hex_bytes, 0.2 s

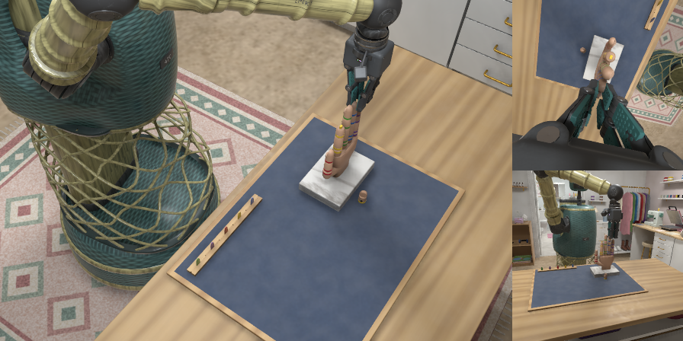R 221 923 918, 1 100 -1, -82 1 58, 10. Camera 1168, 0 79 62, 100 -1 0

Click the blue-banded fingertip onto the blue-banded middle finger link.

7FE7FF84C80C7F3800FFB
